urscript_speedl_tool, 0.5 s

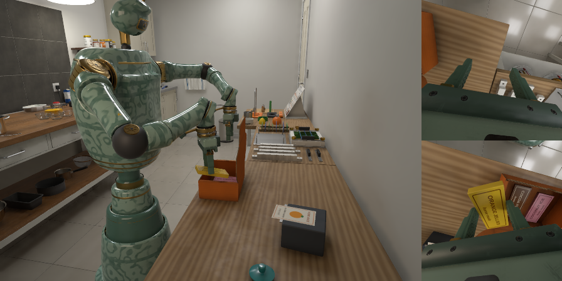R -17 359 884, 4 100 1, -23 0 97, 54. L 86 358 1295, 0 100 0, 23 0 97, 73. Base. Camera 500, -1 28 96, 100 3 0

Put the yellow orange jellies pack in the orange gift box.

speedl(in_tool([-0.074, 0.151, 0.021, 0.10, -0.35, 0.81]), a=5) # right
rq_move(136) # right
speedl(in_tool([0.000, 0.000, 0.000, 0.00, 0.00, 0.00]), a=5) # left
rq_move(85) # left
set_base([0.000, 0.000, 0.000])
